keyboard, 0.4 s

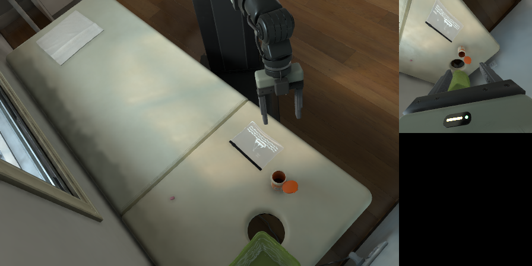R 77 754 437, 4 93 -36, 100 -1 9, 78. Camera 1081, -18 87 47, 98 20 0

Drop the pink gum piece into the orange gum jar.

> a86 r13 s42 k7 q3 l1 x8
